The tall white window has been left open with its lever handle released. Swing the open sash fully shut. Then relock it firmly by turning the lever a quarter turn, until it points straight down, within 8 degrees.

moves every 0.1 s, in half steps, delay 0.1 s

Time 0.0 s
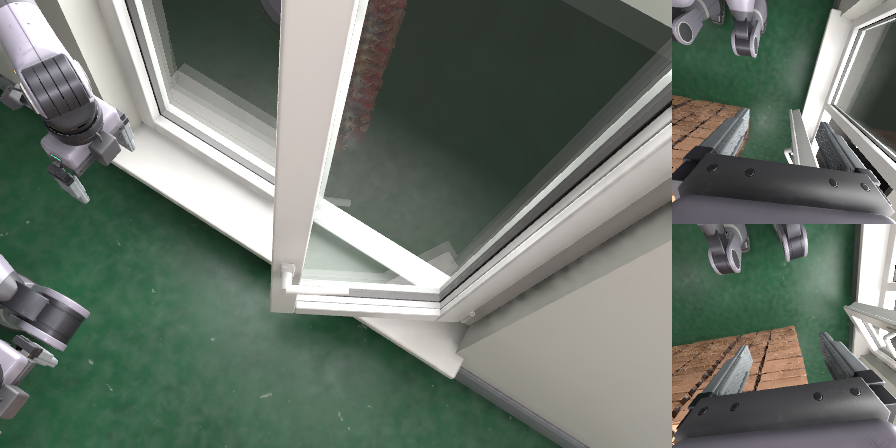C568 R426710266501600501553499585094e364671231 L441708348501600500553500585094e400674403

hold
R500506500 L500506500
R500520500e500518500 L500520500e500518500
R500534500e500536500 L500534500e500536500
R500540500e500544502 L500540500e500544500
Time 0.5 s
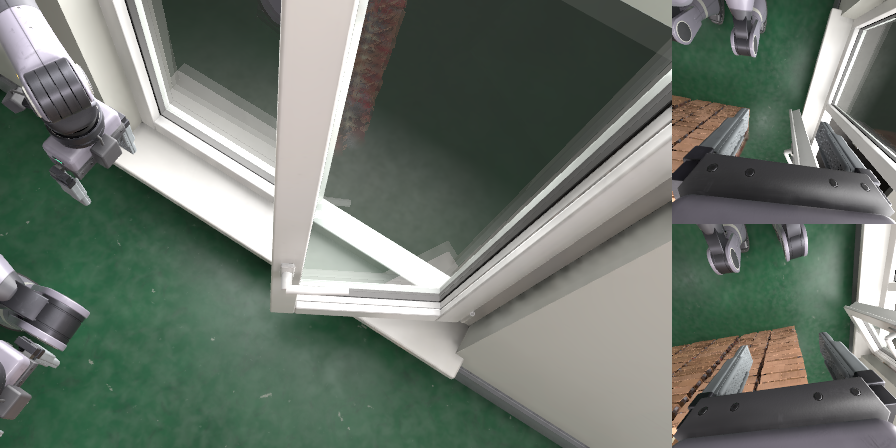C568 R426714266501600501553499585094e364675231 L441712348501600500553500585094e400677403

R500536500e500540502 L500534500e498538498
R500522500e500526502 L500524500e498524498
L500508500
hold
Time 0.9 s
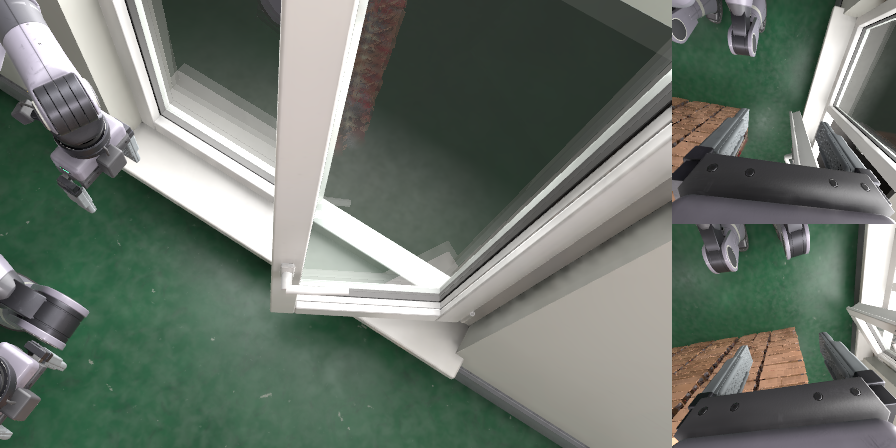C568 R426719266501600501553499585094e364680231 L441717348501600500553500585094e399683403

R500502500
hold
hold
L508506502494492499500
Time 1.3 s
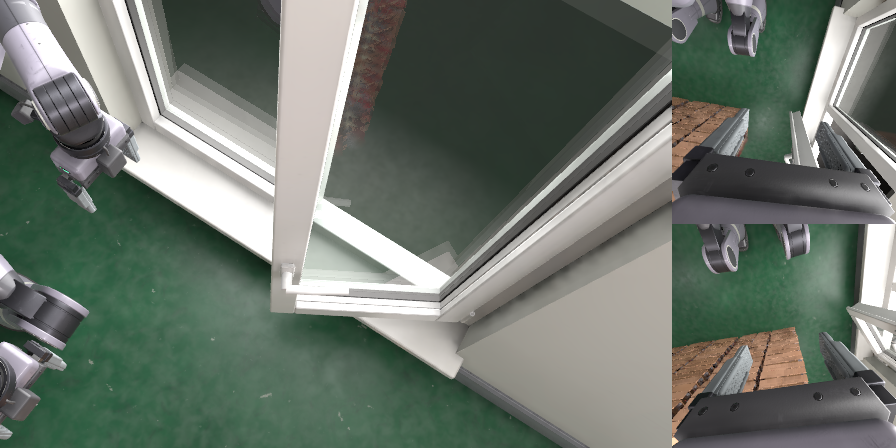C568 R426719266501600501553499585094e364680231 L441717348501600500553500585094e399683403

L516512501486480499500
L524520503478468499500
L532526503471458500500
L540534502465448501500
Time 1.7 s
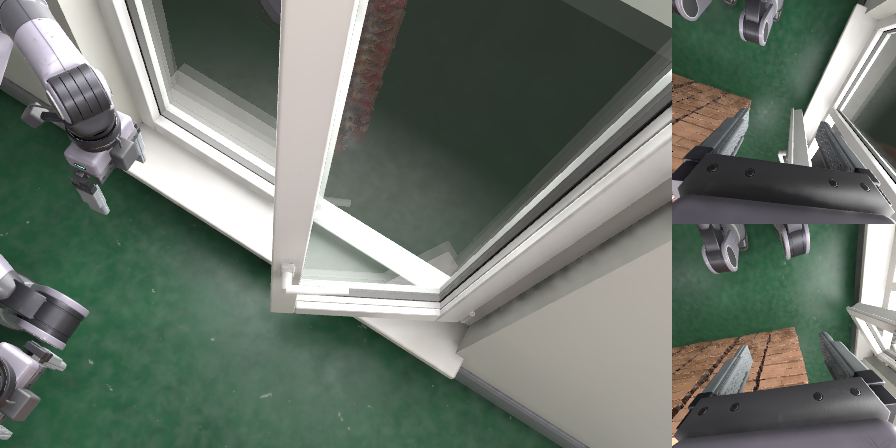C568 R426719266501600501553499585094e364680231 L446721348503599485533513593094e400690408

L547540502460440504500e496562538
L547544500459436508500e487556534
L546546495459434512500e478544528
L542550493458432516500e471530522
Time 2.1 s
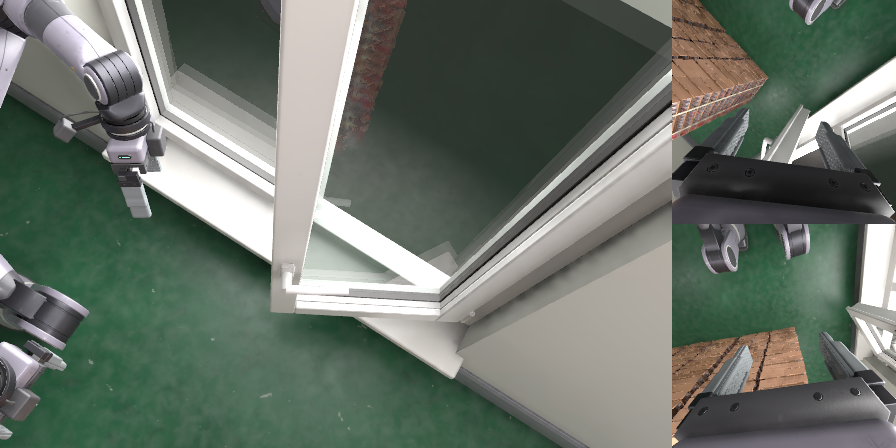C568 R426719266501600501553499585094e364680231 L455729348510592462494539592094e399700414

L541552492457432519500e466516517
L539554488457432521500e469504510
L538558484456434525500
L533560478455434527500
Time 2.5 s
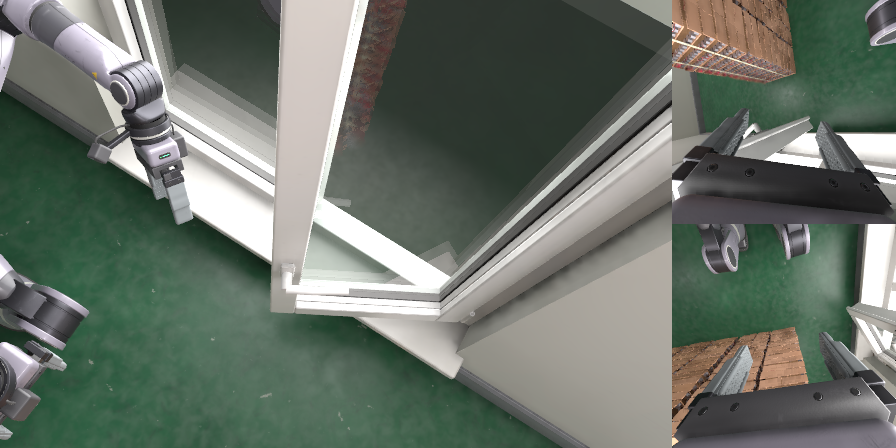C568 R426719266501600501553499585094e364680231 L464740346522578441447560560094e393704418

L530562474455434529500
L527562467453436531500
L526562465452436533500
L523560460450438534500
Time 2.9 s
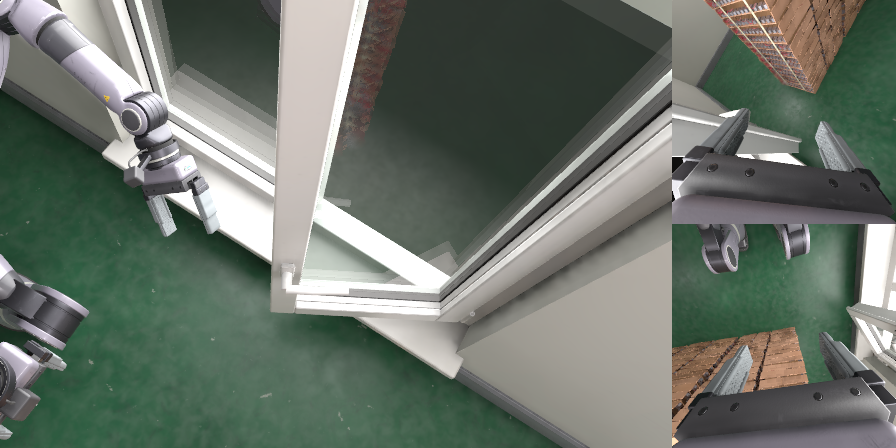C568 R426719266501600501553499585094e364680231 L470753339537561430417556506094e392705418

L522558456448440534500
L520556453448442534500
L520554453446442533500
L522548454444444533500
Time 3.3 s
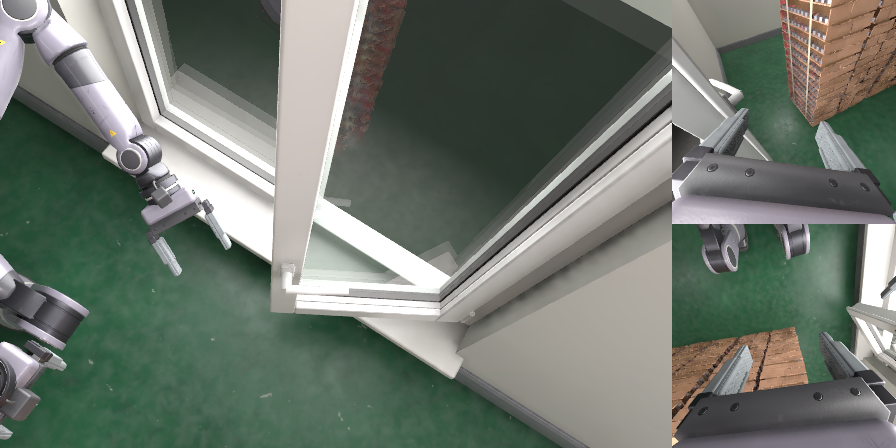C568 R426719266501600501553499585094e364680231 L475766330554545429416524452094e400708417

L526544456442444531500
L528536457443446529500
L531532460443446527500
L534528464442446522500
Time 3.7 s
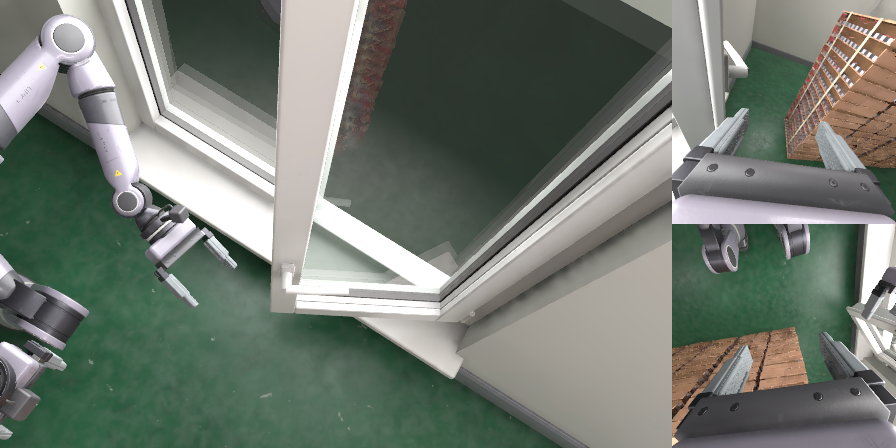C568 R426719266501600501553499585094e364680231 L481775320572531438442478422094e413723414

L538524467443446518500
L539518471446446515500
L542514476446446513500
L545508481449446508500
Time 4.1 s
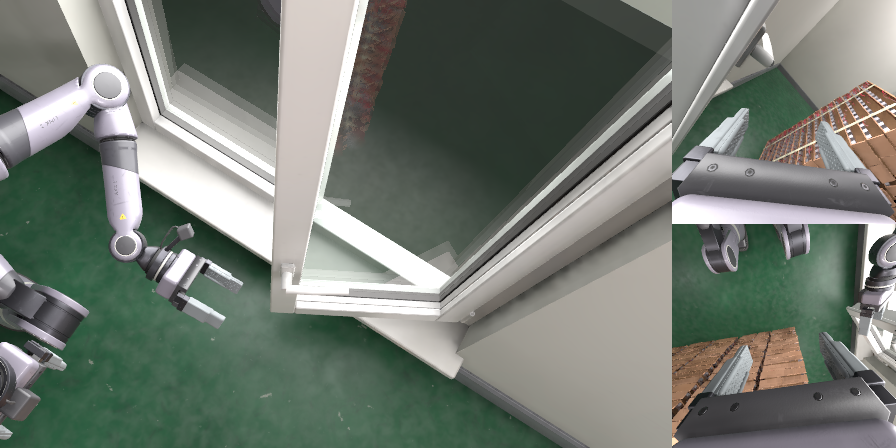C568 R426719266501600501553499585094e364680231 L489779313589520459479438424094e424743404

L547506483453446502500e532580419
L548500488455446499500
L547498492458446495500
L548496496461446490500
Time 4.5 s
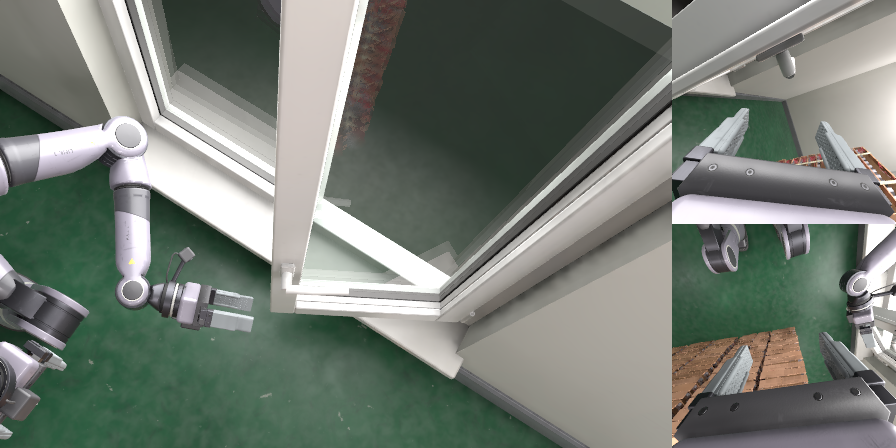C568 R426719266501600501553499585094e364680231 L499780310599513491506414449094e431761387

L550494496466446487500
L549490500470446485500
L549486502473446482500
L548486504478448479500
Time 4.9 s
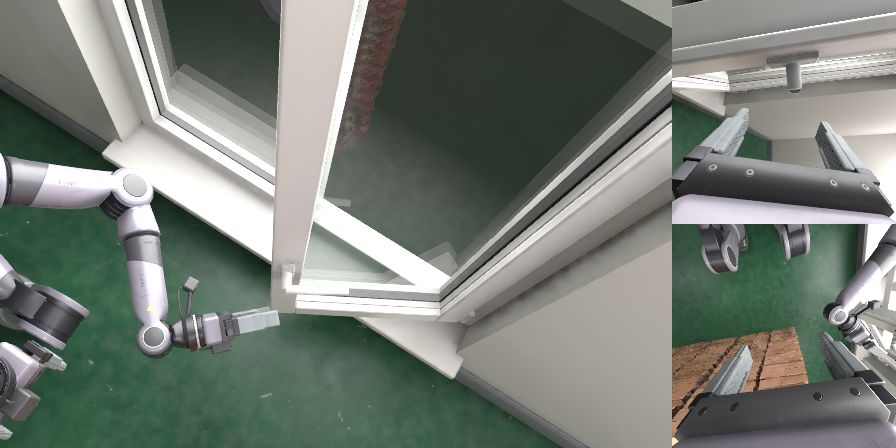C568 R426719266501600501553499585094e364680231 L511779310594505534512403479094e434773359

L548486504482450478500
L540486504488456479500
L532486505494466482500
L523490505496478489500
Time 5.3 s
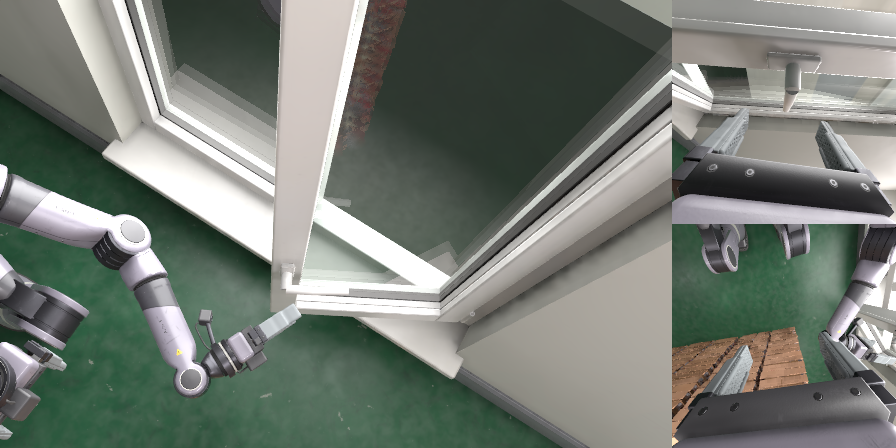C568 R426719266501600501553499585094e364680231 L519777311580498560504400491094e435772341

L516494503497486493500
hold
hold
L502500500500500500500
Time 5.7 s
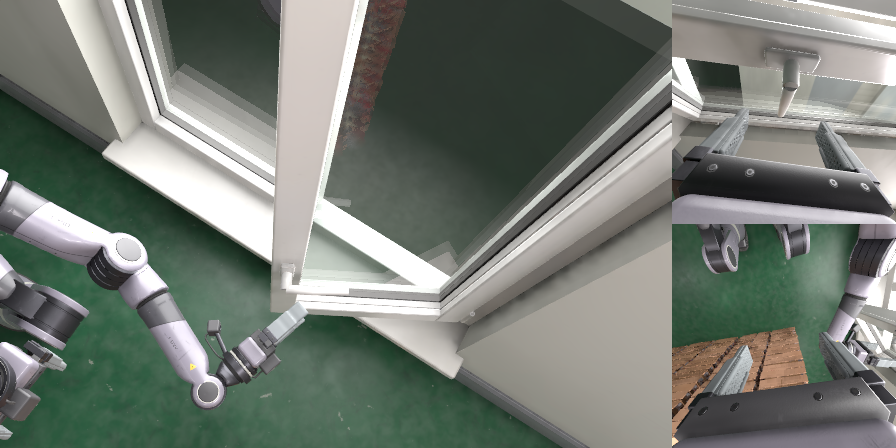C568 R426719266501600501553499585094e364680231 L521775311574495567500400493094e435767330

hold
hold
L517500514500500500460
L536500530500502500460
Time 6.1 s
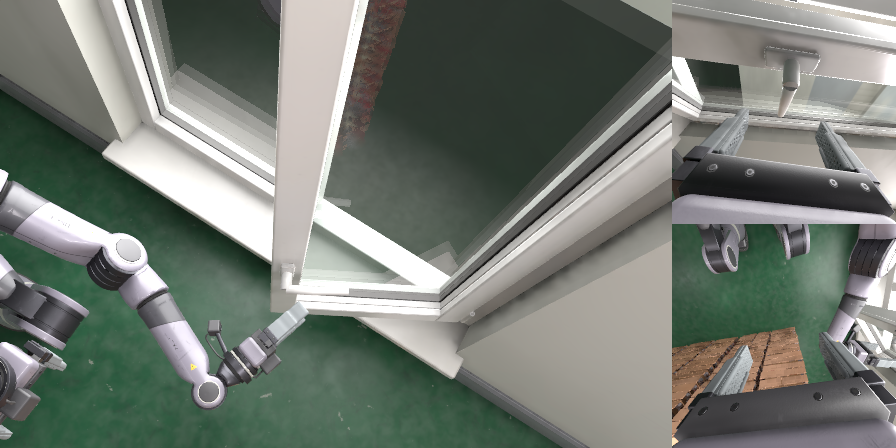C568 R426719266501600501553499585094e364680231 L523776312574495567500400493094e436767330

L554500546500502500460
L560500554
L555498549500502500476
L545498538500502500488
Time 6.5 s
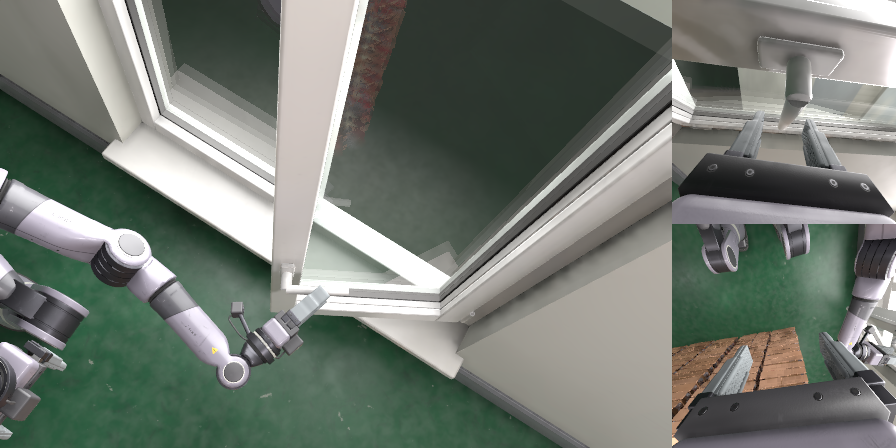C568 R426719266501600501553499585094e364680231 L533775322574495567499400493053e438764331

L531498527
L521498517
L510500508
hold
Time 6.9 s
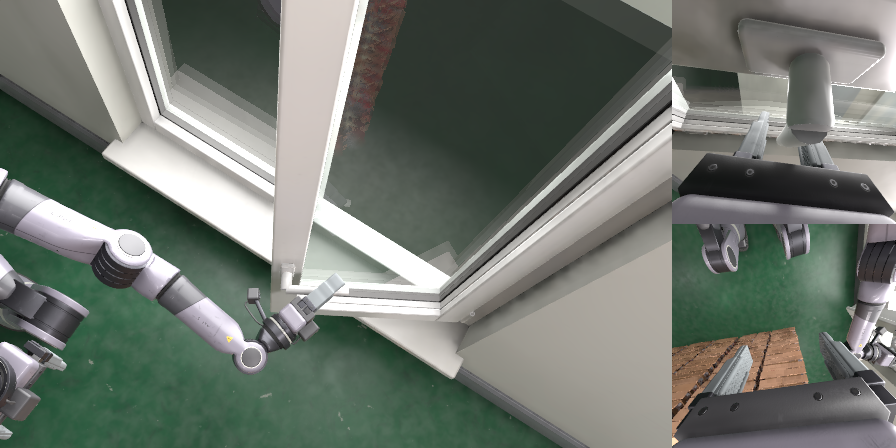C568 R426719266501600501553499585094e364680231 L539775327575495566499400493042e439760329

hold
L500500500500500500460
L500500500500500500460
L500500500500500500460
L500500500500500500470
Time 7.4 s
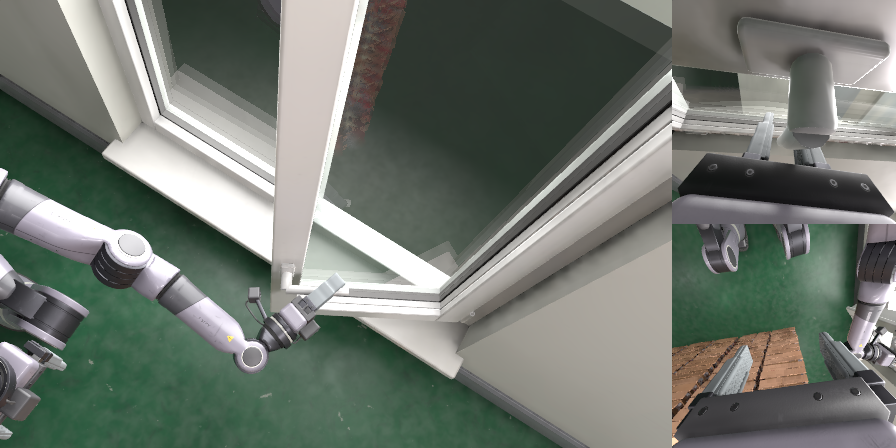C568 R426719266501600501553499585094e364680231 L539775327575495566499400493021e439760329

hold
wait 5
L501504515500504502500
L502506531500510502500
L502506560500516502500
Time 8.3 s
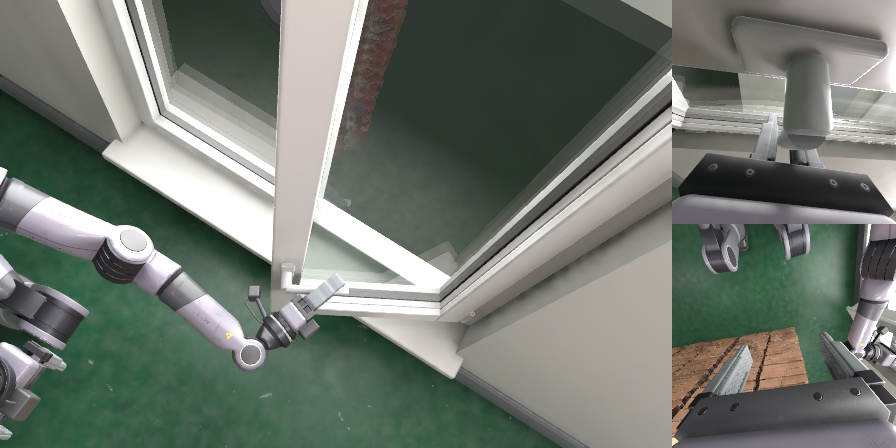C568 R426719266501600501553499585094e364680231 L539775328577495564499400493021e439761331

L504506579500522500500e499524641
L510506598500526500500
L516506608500530500500
L524506609502532500500
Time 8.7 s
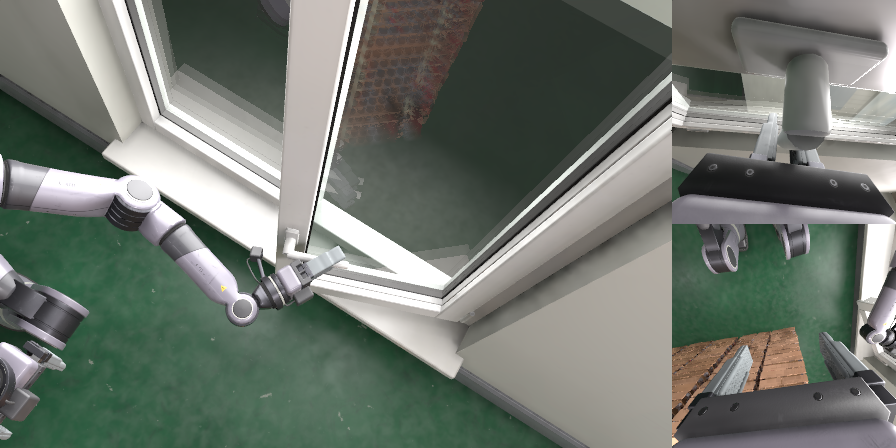C568 R426719266501600501553499585094e364680231 L540774343587495550498400494021e439766358

L529506604502532500500
L528508588500528502500
L526508569500524502500
L519508547500518502500
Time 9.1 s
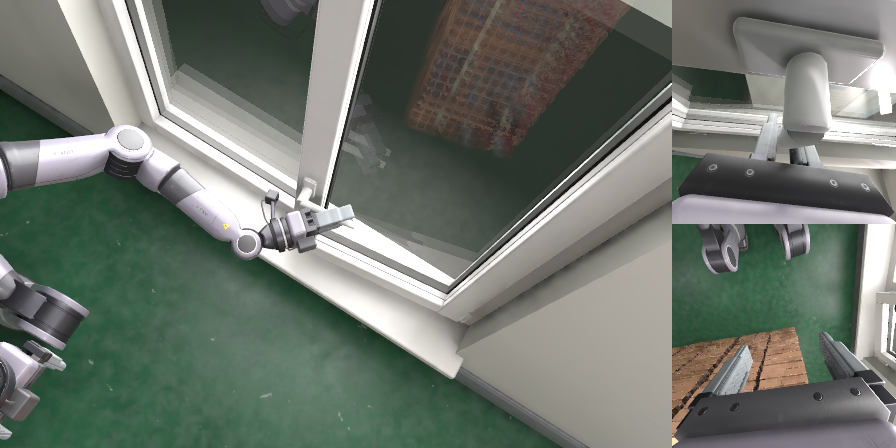C568 R426719266501600501553499585094e364680231 L547774365596495528496400494021e433760385

L514508532500512502500
L508508518500508502500
L505508513500506502500
L502508509
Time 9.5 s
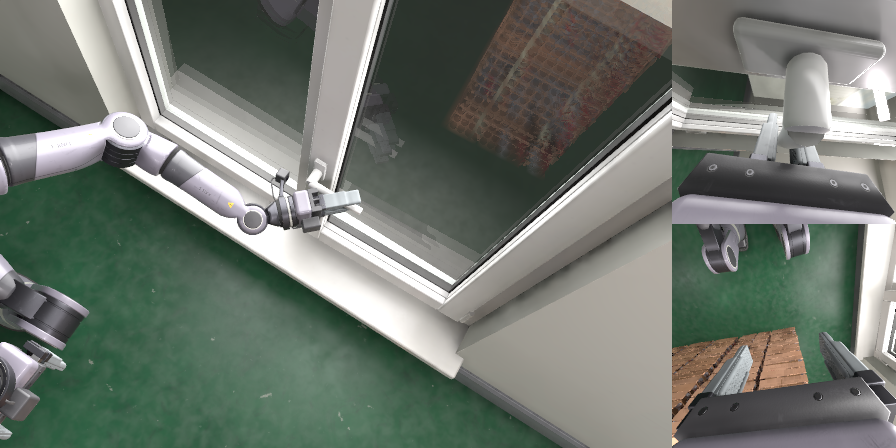C568 R426719266501600501553499585094e364680231 L549774371597495522496400494021e432758387

L503508507500502502500
hold
hold
hold
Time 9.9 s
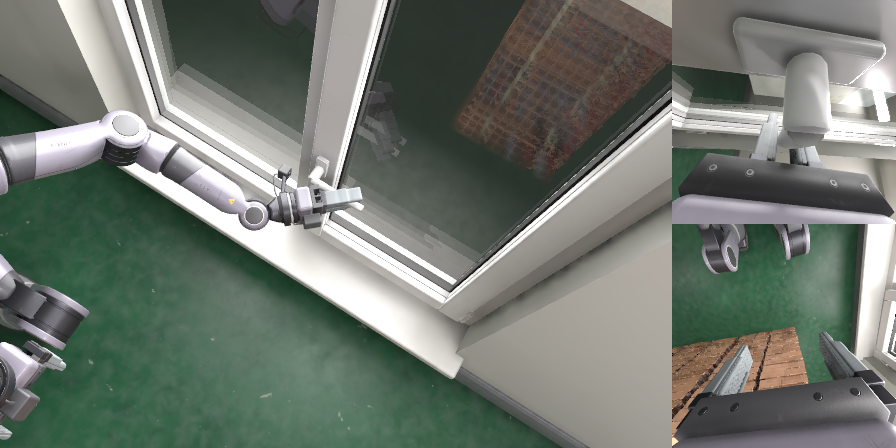C568 R426719266501600501553499585094e364680231 L550774372598495520496400494021e432758388

L498508502
L501508504
L504508509502500502500
L505510513503500505500
L505514513504500509500
L507522514509500514500
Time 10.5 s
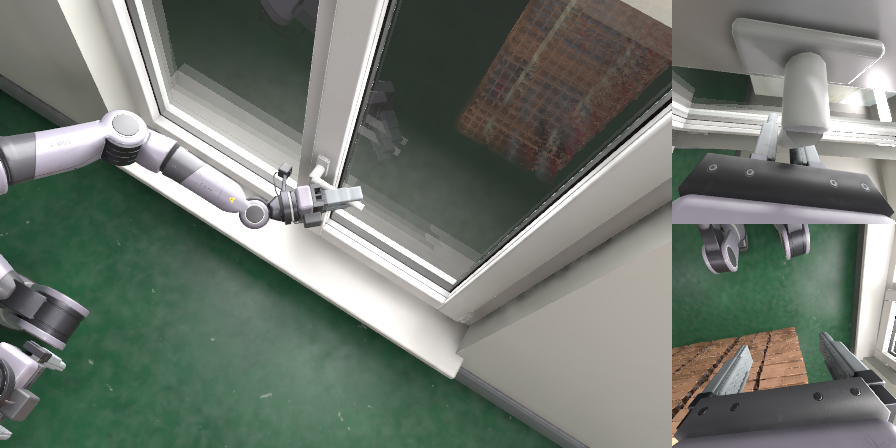C568 R425719266501600501553499585094e364680231 L550774372598496520497400493021e432757388

L505530513512500519500
L503542515518498528500
L501554516527498538500
L498560520529498545500
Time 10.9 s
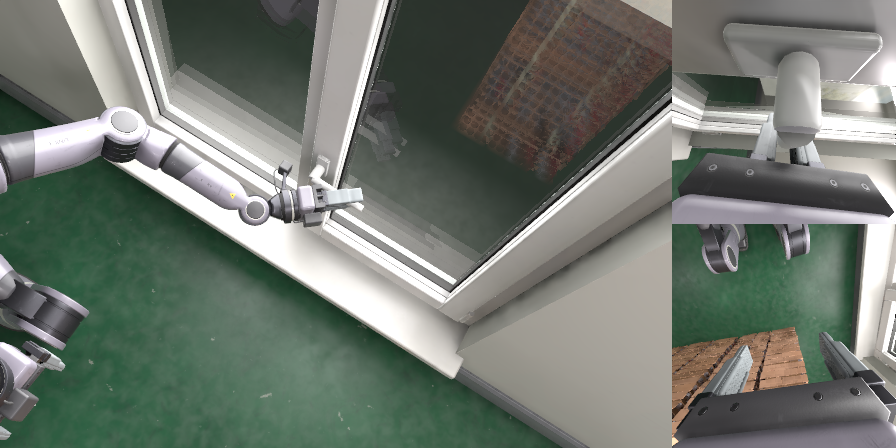C568 R425719266501600501553499585094e364680231 L550777372598505519507401488022e432756389

L493560521529498545500
L491558523529498545500
L488558526529498545500
L484556529529498545500
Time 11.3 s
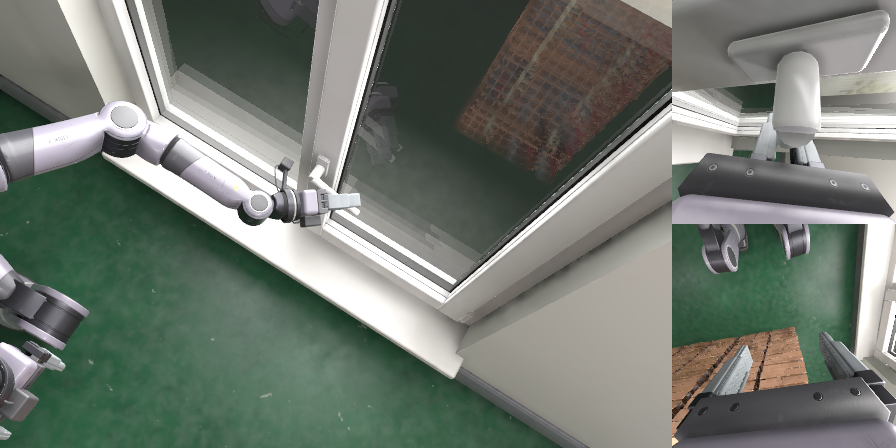C568 R425719266501600501553499585094e364680231 L549783373595524521529408474022e433753390

L481556531531498547500
L478554534531498547500
L476550536529498545500
L473548539529498545500
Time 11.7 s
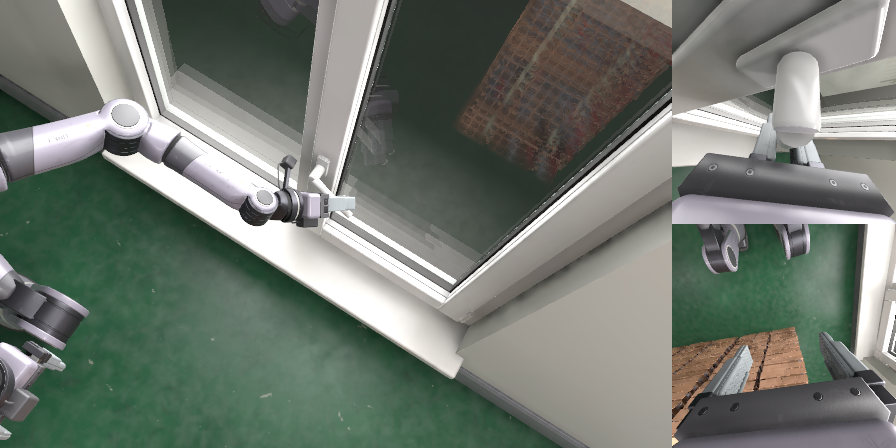C568 R425719266501600501553499585094e364680231 L546790374587543526550423461022e434750389

L471546541531498546500
L468542542531498546500
L466540546531496546500
L463536547531496546500
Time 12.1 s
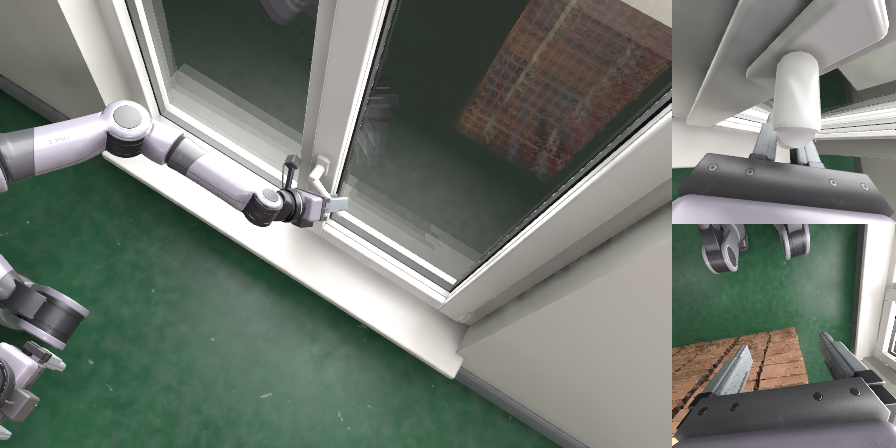C568 R426719266501600501553499585094e364680231 L542795377575558533565443450022e436748388

L463532549531496546500
L461528549530496543500
L461524551530496543500
L458520552531496546500
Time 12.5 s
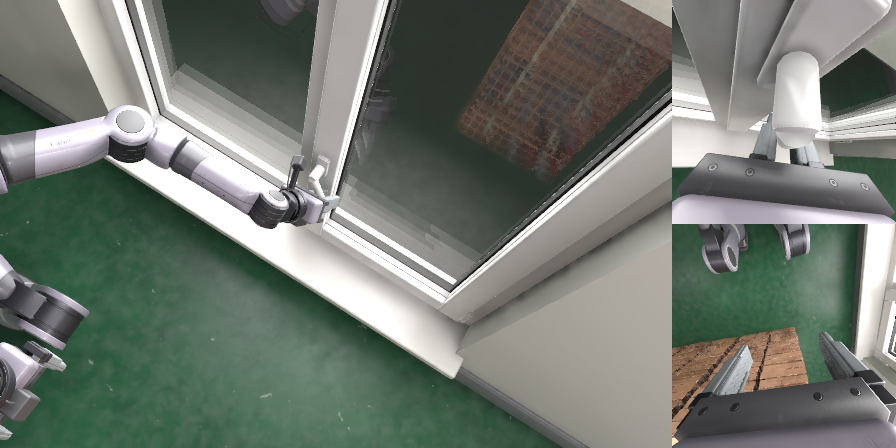C568 R426719266501600501553499585094e364680231 L537799380560568542576468443022e438748385

L458516554532496544500
L458512554532496544500
L458508554530494543500
L460504553529494539500
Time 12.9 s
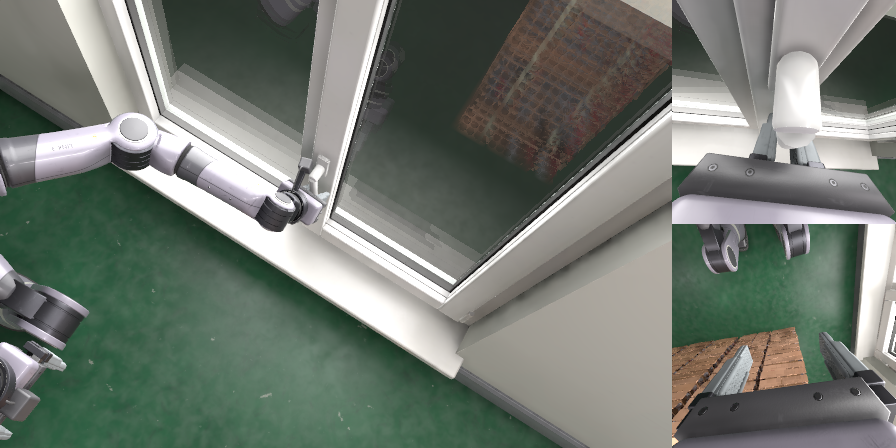C568 R426719266501600501553499585094e364680231 L531800384543573552580495440021e440747381

L464502552527496536500
L467500548524496530500
L465498550523494527500
L465500550519492525500
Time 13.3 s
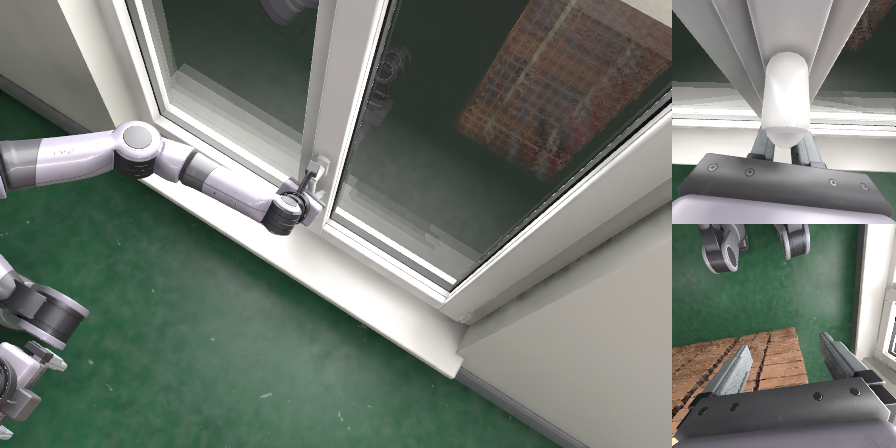C568 R426719266500600501553499585094e364680231 L528800385534574558578512439025e442747377

hold
hold
L479504541507492506512
L489506530501492494520
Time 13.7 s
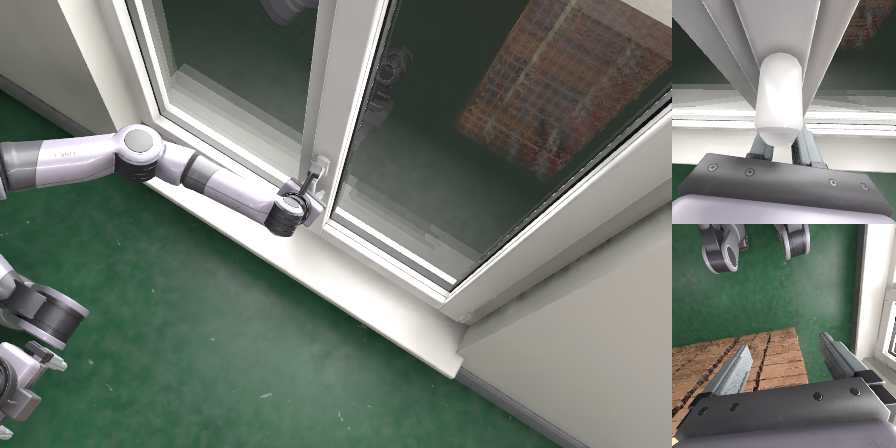C568 R426719266500600501553499585094e364680231 L528800386533574559578514439026e443747375

L496506528499494494500
L500504518501496496531
L498498491500498498500
L486488470500500500534
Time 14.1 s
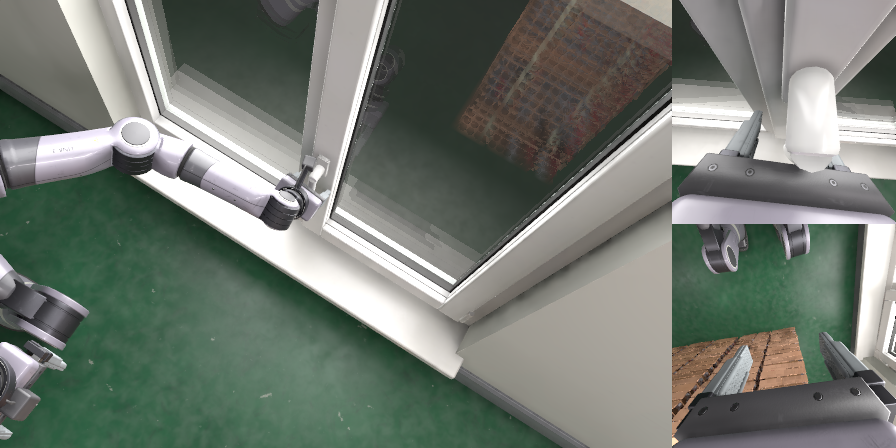C568 R426719266501600501553499585094e364680231 L528801388536573558581506442060e441747379

L472476451
L462470441
L459468434
L460466436
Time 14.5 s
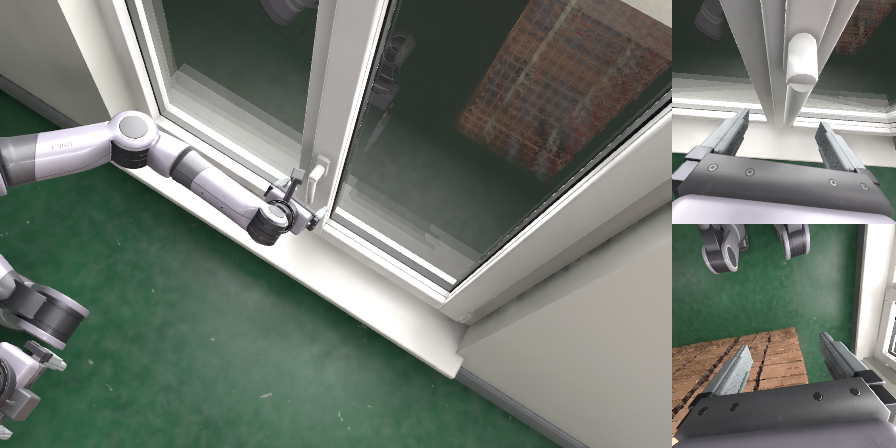C568 R426719266501600501553499585094e364680231 L522796377536573558581506442094e440746381

L469472446
L477480462
L488490479
hold
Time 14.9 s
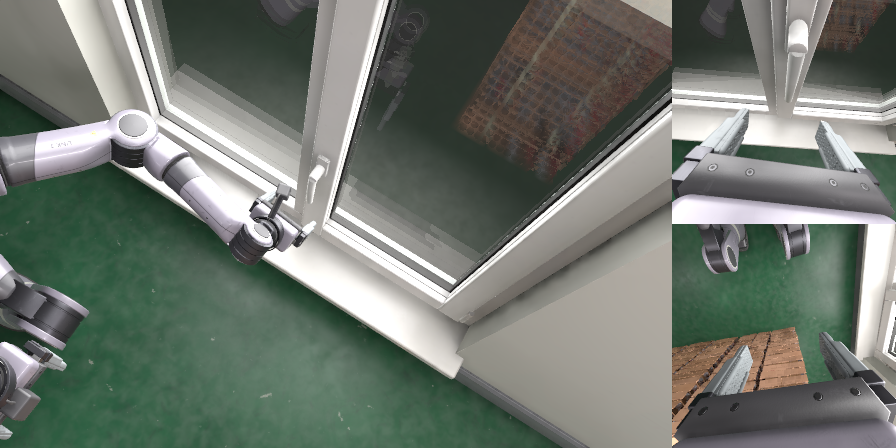C568 R426719266501600501553499585094e364680231 L516790367536573558581507442094e440745381

hold
hold
hold
hold
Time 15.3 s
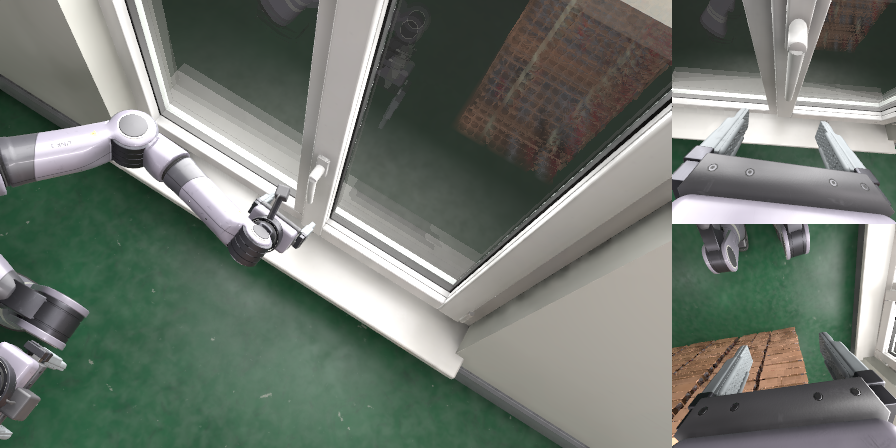C568 R426719266501600501553499585094e364680231 L515790367536573558581507442094e440745381

hold
hold
hold
hold
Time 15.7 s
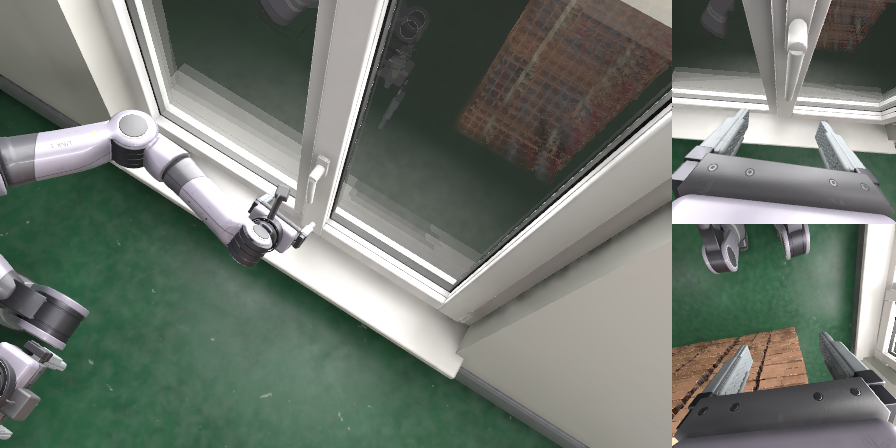C568 R426719266501600501553499585094e364680231 L515790367536573558581507442094e440745381

done
